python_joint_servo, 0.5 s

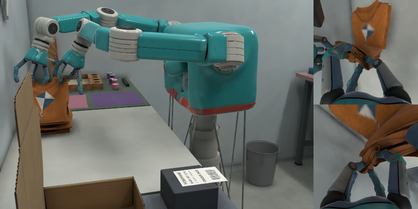R joints 104 26 -93 49 106 -62 -44, 671 -63 202, 36 19 -91, 2 98 21, 1, tips 0 -6 124, 40 0 123, 0 9 122, -40 0 123. L joints 97 20 -70 79 -111 80 -58, 547 -53 202, 46 -13 -88, -68 -69 -25, 1, tips 0 6 126, 48 0 123, 0 -9 122, -94 0 111. Torso joints 386. Base. Camera 528 1245 484, -24 -93 -28, -97 25 0
right.servo_j([1.817, 0.456, -1.620, 0.847, 1.855, -1.083, -0.772])
right.gripper.move(0.001)
right.move_thumb(0.000, -0.006, 0.124)
right.move_index(0.040, 0.000, 0.123)
right.move_middle(0.000, 0.009, 0.122)
right.move_ring(-0.040, 0.000, 0.123)
left.servo_j([1.688, 0.350, -1.224, 1.377, -1.946, 1.403, -1.006])
left.gripper.move(0.001)
left.move_thumb(0.000, 0.006, 0.126)
left.move_index(0.048, 0.000, 0.123)
left.move_middle(0.000, -0.009, 0.122)
left.move_ring(-0.094, 0.000, 0.111)
torso.move(0.386)
base.move(0.000, 0.000, 0.000)

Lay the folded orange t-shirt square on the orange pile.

right.servo_j([1.788, 0.539, -1.606, 0.927, 1.847, -1.065, -0.780])
right.gripper.move(0.000)
right.move_thumb(0.000, 0.001, 0.120)
right.move_index(0.039, 0.000, 0.123)
right.move_middle(0.000, -0.001, 0.116)
right.move_ring(-0.039, 0.000, 0.123)
left.servo_j([1.702, 0.274, -1.231, 1.298, -1.956, 1.379, -0.995])
left.gripper.move(0.000)
left.move_thumb(0.000, -0.004, 0.120)
left.move_middle(0.000, 0.002, 0.117)
left.move_ring(-0.096, 0.000, 0.109)
